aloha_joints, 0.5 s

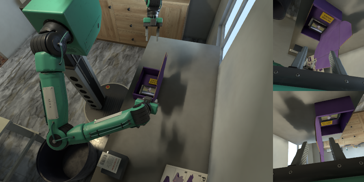R joints 17 52 -20 107 94 -75 -59, 516 -264 1035, 8 72 -69, -99 11 -1, 51. L joints 50 53 -55 128 84 -68 -11, 456 114 1123, 6 -61 -79, 97 22 -9, 53. Torso joints 798. Base. Camera 595 -663 1812, -19 49 -85, 97 22 -9
[0.867, 0.925, -0.959, 2.228, 1.473, -1.193, -0.198, 0.48, 0.293, 0.905, -0.349, 1.871, 1.642, -1.312, -1.031, 0.46, 0.798, 0.000, 0.000, 0.000]

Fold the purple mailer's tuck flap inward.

[0.927, 0.783, -0.939, 1.946, 1.693, -1.220, -0.696, 0.45, 0.293, 0.905, -0.348, 1.872, 1.642, -1.312, -1.031, 0.46, 0.798, 0.000, 0.000, 0.000]
